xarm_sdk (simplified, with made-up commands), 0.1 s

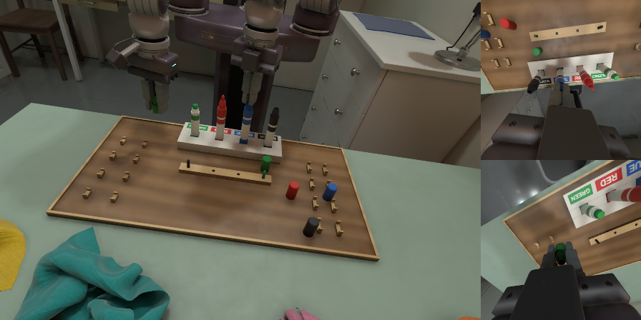R 415 -165 130, 0 -1 -100, 22 98 -1, 21. L 379 43 170, 0 0 -100, -26 -97 0, 6. Base. Camera 941 51 465, -75 -1 -66, -12 99 12
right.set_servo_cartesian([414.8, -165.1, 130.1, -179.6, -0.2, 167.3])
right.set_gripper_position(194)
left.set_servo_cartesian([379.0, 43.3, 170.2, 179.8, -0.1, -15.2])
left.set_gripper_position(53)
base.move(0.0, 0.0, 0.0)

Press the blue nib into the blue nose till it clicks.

right.set_servo_cartesian([414.9, -165.1, 130.0, -179.6, -0.2, 167.3])
right.set_gripper_position(2)
left.set_servo_cartesian([378.8, 43.2, 170.2, 179.8, -0.1, -15.2])
left.set_gripper_position(0)
base.move(-0.1, 0.2, 0.0)
